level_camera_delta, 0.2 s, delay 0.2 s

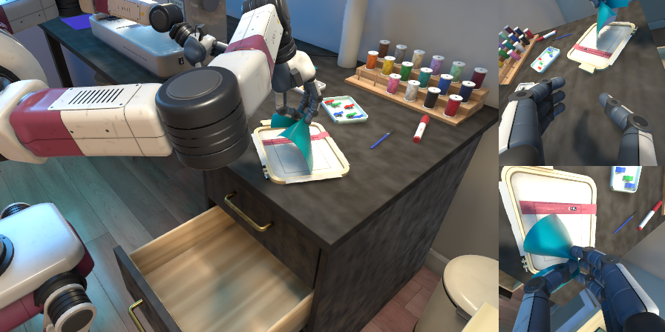R 126 393 709, 41 91 9, 88 -42 24, 0, tips 0 -15 143, 23 -8 143, 0 2 147, -23 -8 143. L -56 413 945, 73 56 -38, -64 38 -66, 52, tips 0 36 145, 23 -34 147, 0 -34 147, -23 -34 146. Camera 889, 0 61 79, 100 0 0

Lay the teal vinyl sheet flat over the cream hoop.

R529530531503508499500t500509496i500500500m500490495r500500500 L500499500500500500501t500500500i500500500m500500500r500500501
